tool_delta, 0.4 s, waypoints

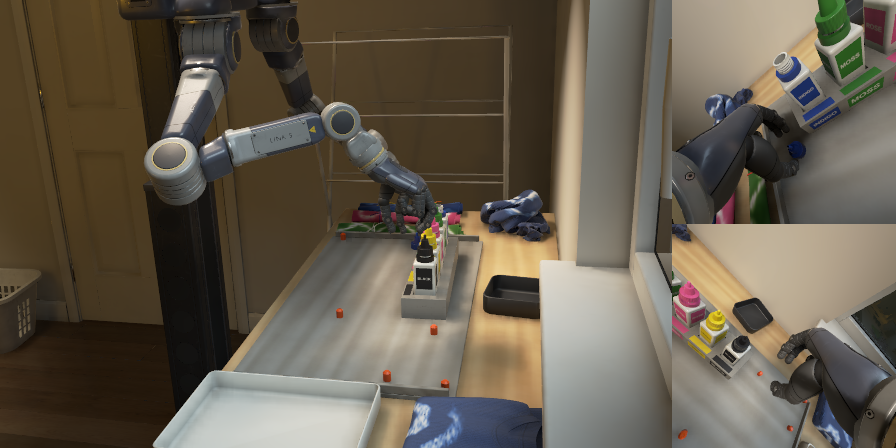R 107 452 1326, 0 100 0, 100 0 -1, 37, tips 15 21 124, 24 72 125, 6 73 125, -10 40 66, -21 39 59. L 169 614 1769, 0 100 1, -98 -1 22, 47, tips 15 -16 124, 24 -78 125, 7 -78 125, -10 -40 66, -22 -39 60. Base. Camera 674, -2 32 95, 100 5 0

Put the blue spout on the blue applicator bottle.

R486494496500500495501t500500500i500500500m500501500r500500500l500499501 L499500501500500500500t500499500i500501500m500501500r500500500l500500499
